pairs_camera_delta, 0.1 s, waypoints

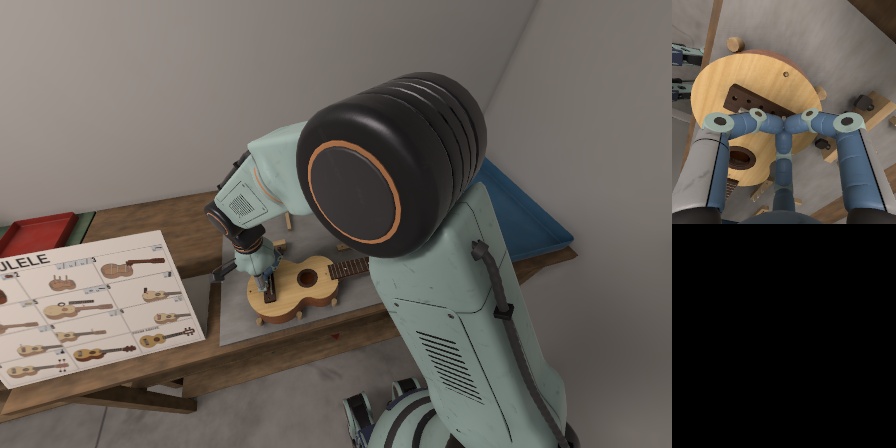R -184 136 636, -1 64 77, -25 -75 61, 2, tips 0 -9 133, 8 4 133, -8 4 133. Base. Camera 667, 0 -64 -77

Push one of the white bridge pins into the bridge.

position x=+0 y=+4 z=+5 grip=-2 thumb thumb_x=+0 thumb_y=+3 thumb_z=-2 index index_x=-4 index_y=-3 index_z=-3 middle middle_x=+5 middle_y=-3 middle_z=-4 | base forward=+0 left=+0 turn_left=+0.0
